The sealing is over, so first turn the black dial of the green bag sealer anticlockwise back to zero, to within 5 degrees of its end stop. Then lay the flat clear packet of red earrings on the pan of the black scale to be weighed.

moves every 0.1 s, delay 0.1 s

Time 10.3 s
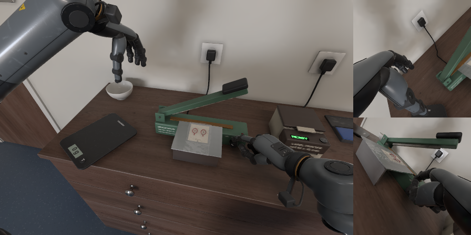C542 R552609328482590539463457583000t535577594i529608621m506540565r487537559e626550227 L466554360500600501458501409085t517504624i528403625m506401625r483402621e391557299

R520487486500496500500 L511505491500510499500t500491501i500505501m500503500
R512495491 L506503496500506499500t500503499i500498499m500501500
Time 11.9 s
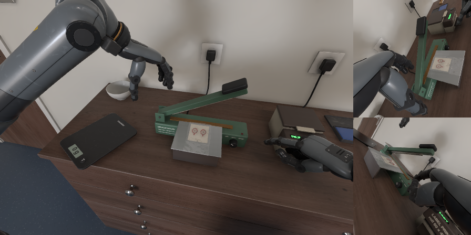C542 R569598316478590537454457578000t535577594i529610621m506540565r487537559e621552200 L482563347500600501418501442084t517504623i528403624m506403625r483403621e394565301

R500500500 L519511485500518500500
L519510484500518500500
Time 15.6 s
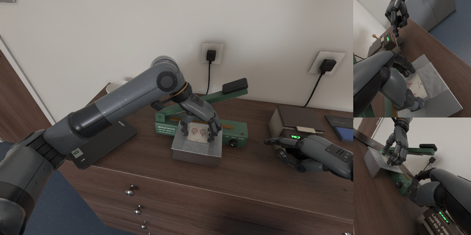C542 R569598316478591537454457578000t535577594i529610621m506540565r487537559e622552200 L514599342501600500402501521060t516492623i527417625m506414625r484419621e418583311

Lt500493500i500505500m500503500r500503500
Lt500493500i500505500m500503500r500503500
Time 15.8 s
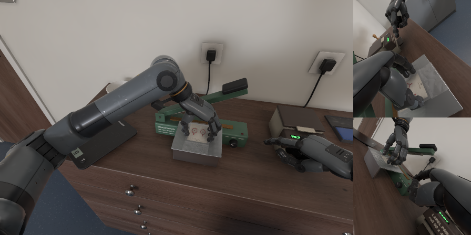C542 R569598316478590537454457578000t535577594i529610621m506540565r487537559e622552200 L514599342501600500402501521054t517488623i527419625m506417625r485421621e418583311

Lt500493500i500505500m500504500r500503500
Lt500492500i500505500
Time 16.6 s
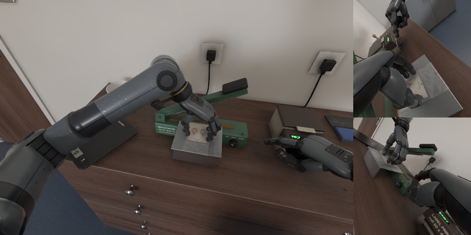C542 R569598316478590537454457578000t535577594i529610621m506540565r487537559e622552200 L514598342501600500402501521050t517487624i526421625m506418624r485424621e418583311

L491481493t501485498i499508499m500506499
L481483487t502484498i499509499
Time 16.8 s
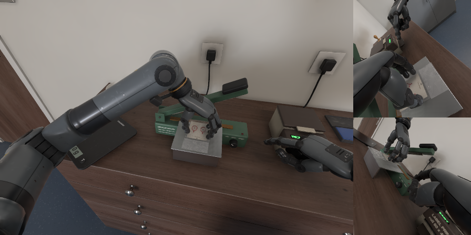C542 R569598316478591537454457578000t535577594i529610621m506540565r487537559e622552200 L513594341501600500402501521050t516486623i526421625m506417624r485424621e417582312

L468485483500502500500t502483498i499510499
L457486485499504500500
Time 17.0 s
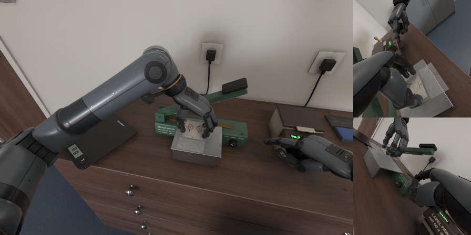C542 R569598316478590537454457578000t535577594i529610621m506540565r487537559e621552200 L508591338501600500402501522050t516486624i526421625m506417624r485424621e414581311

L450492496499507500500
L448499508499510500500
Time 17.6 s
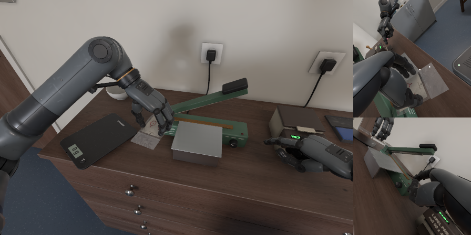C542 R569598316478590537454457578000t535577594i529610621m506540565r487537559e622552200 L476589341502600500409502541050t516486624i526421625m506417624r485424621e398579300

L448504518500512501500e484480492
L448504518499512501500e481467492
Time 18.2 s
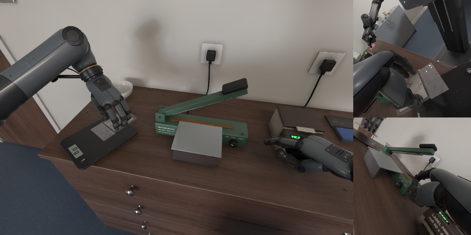C542 R569598316478590537454457578000t535577594i529610621m506540565r487537559e622552200 L443594352502600499422502562050t516486624i526421625m506417624r485424621e388565295

L470521509500504501500e497493497
L481515506500502501500e499497499
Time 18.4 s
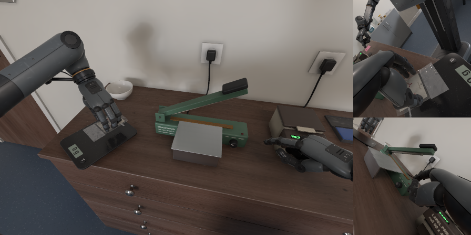C542 R569598316478591537454457578000t535577594i529610621m506540565r487537559e622552200 L435599354501600499425502566050t516486624i526421625m506417624r485424621e387562294

L491508503
hold
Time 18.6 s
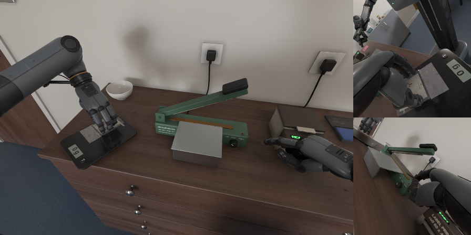C542 R569598316478591537454457578000t535577594i529610621m506540565r487537559e622552200 L432601356501600499426502567050t516486624i526421625m506417624r485424621e387561293

L500500500
hold
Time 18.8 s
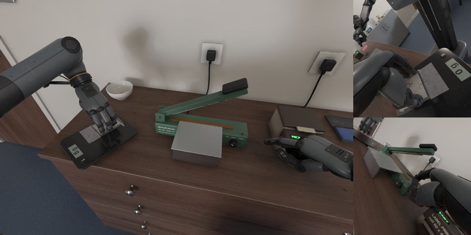C542 R569598316478590537454457578000t535577594i529610621m506540565r487537559e622552200 L432602356501600499426501567050t516486624i526421625m506417624r485424621e387562294

L500501500
L500507500
L500514501
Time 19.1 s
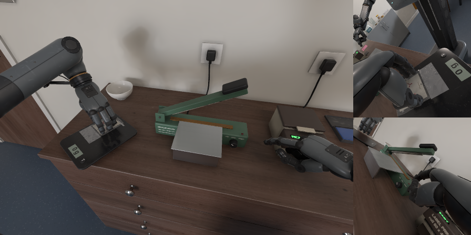C542 R569598316478591537454457578000t535577594i529610621m506540565r487537559e622552200 L432602356501600499426501567050t516486624i526421625m506417624r485424621e387562294

L500515501
L500512500
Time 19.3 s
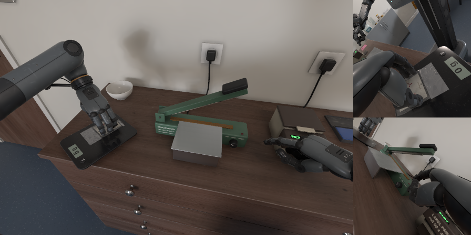C542 R569598316478590537454457578000t535577594i529610621m506540565r487537559e622552200 L432605356500600499426501567050t516486624i526421625m506417624r485424621e387563294

L500510499
L500509500
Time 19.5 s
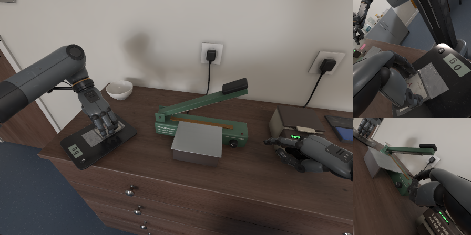C542 R569598316478591537454458578000t535577594i529610621m506540565r487537559e622552200 L432607356501600499426501567050t516486624i526421625m506417624r485424621e387564293

L500505500
L500502500
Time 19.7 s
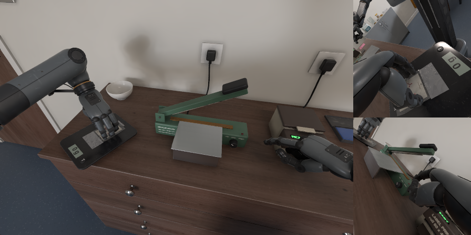C542 R569598316478590537454457578000t535577594i529610621m506540565r487537559e622552200 L432609356501600499426501567050t516486624i526421625m506417624r485424621e388565294

hold
hold
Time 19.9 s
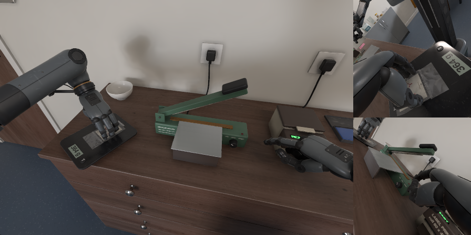C542 R569598316478590537454457578000t535577594i529610621m506540565r487537559e622552200 L432609356501600499426501567050t516486624i526421625m506417624r485424621e387565294

L500500500t502486498i499507499m500505499r500499500
L500498500t501497500i500498500m500498500r499492501
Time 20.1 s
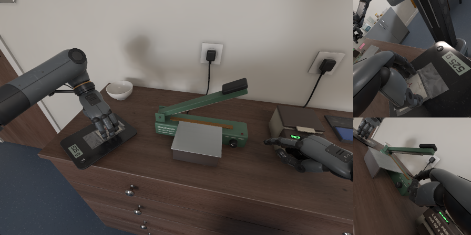C542 R569598316478590537454457578000t535577594i529610621m506540565r487537559e622552200 L432609356501600499426501567050t516486624i526421625m506417624r485424621e387565294

L500496500t501511500i501488500m500490500r499484500
L500493500t501516500i501485500m500488500r498483500
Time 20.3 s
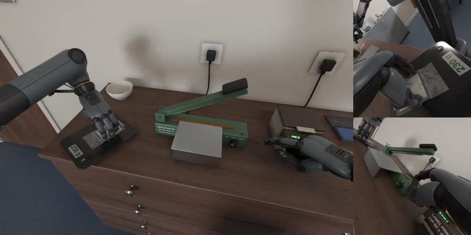C542 R569598316478590537454457578000t535577594i529610621m506540565r487537559e622552200 L432609356501600499426501567050t516486624i526421625m506417624r485422621e387565293

L500487500i501486500m500490500r499488499
L500480500i501494500
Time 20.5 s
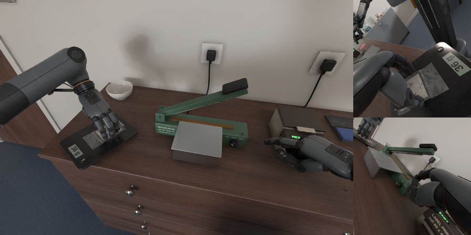C542 R569598316478591537454457578000t535577594i529610621m506540565r487537559e622552200 L432608356501600499426501567066t517493624i527411625m506409625r484410622e387564293

L500470500
L501462500e500480503
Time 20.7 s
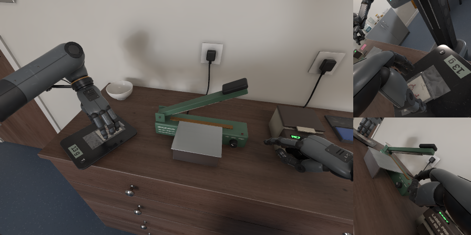C542 R569598316478591537454457578000t535577594i529610621m506540565r487537559e622552200 L432604356500600499426501567079t517501624i528405625m506405625r483405621e387563294

L500459500e500475503
L500461500e501480503
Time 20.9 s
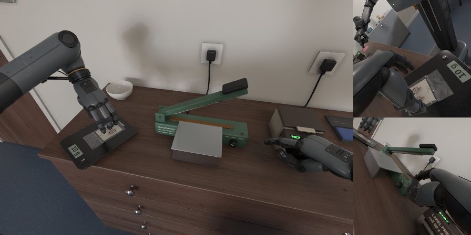C542 R569598316478591537454458578000t535577594i529610621m506540565r487537559e622552200 L432596356500600499426501567080t517502624i528405625m506405624r483405621e387559294

L500470500
L500480501
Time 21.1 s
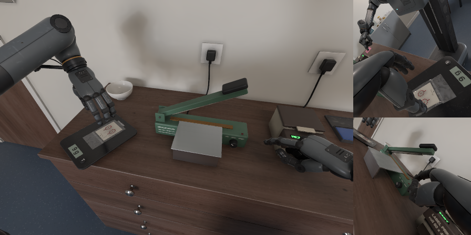C542 R569598316478591537454457578000t535577594i529610621m506540565r487537559e622552200 L432587356500600499426501567080t517502624i528405625m506405624r483405621e387555295

L500490500
hold
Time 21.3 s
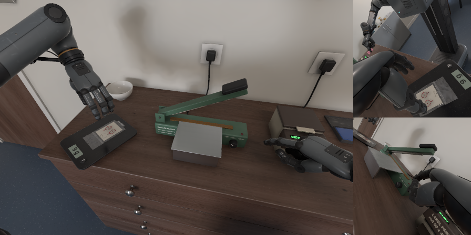C542 R569598316478591537454457578000t535577594i529610621m506540565r487537559e622552200 L432583356500600499426501567080t517502624i528405625m506405624r483405621e388553296

hold
hold
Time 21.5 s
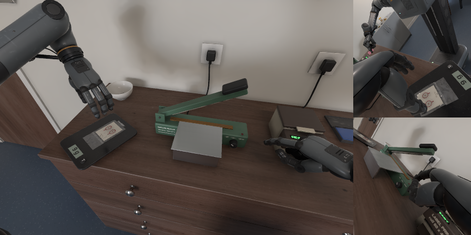C542 R569598316478591537454457578000t535577594i529610621m506540565r487537559e622552200 L432582356500600499426501567080t517502624i528405625m506405624r483405621e388553296

hold
hold
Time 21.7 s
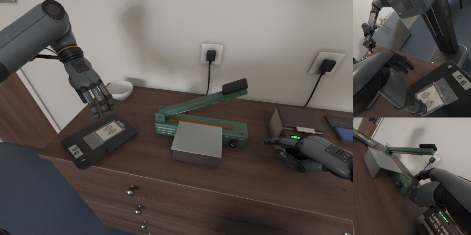C542 R569598316478590537454457578000t535577594i529610621m506540565r487537559e622552200 L432582356500600499426501567080t517502624i528405625m506405624r483405621e388553296

hold
hold
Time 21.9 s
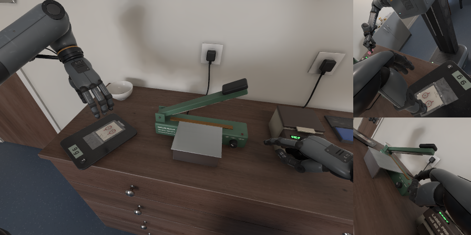C542 R569598316478591537454457578000t535577594i529610621m506540565r487537559e622552200 L432582356500600499426501567080t517502624i528405625m506405624r483405621e388553296

hold
hold
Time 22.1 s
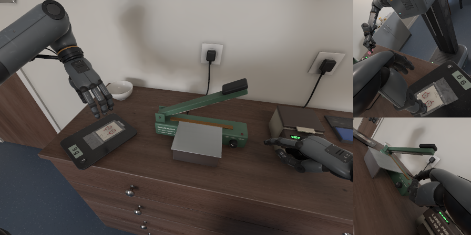C542 R569598316478591537454457578000t535577594i529610621m506540565r487537559e622552200 L432582356500600499426501567080t517502624i528405625m506405624r483405621e388553296

done
